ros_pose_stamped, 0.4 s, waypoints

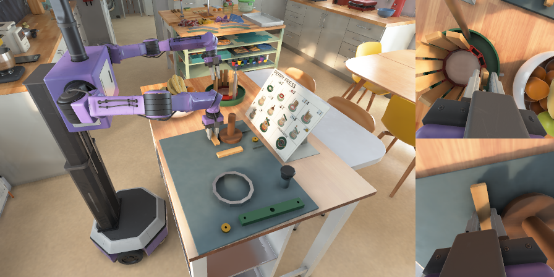R 580 -109 926, 0 0 -100, 98 20 0, 26. L 675 283 1055, 11 -36 -93, -96 -29 0, 24. Base. Camera 401 -1021 1674, 13 76 -64, 98 -18 -1
right_pose: {position: {x: 0.5803, y: -0.1091, z: 0.9265}, orientation: {x: -0.631, y: -0.776, z: -0.001, w: 0.001}}
right_gripper: {position: 0.0260}
left_pose: {position: {x: 0.6751, y: 0.2831, z: 1.0547}, orientation: {x: 0.788, y: -0.585, z: 0.153, w: 0.116}}
left_gripper: {position: 0.0243}
base: {forward: 0.0000, left: 0.0000, turn_left: 0.000}

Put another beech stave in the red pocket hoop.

right_pose: {position: {x: 0.5628, y: -0.0892, z: 1.0129}, orientation: {x: -0.644, y: -0.763, z: -0.046, w: 0.046}}
right_gripper: {position: 0.0000}
left_pose: {position: {x: 0.6740, y: 0.2821, z: 1.0799}, orientation: {x: 0.789, y: -0.583, z: 0.153, w: 0.116}}
left_gripper: {position: 0.0200}
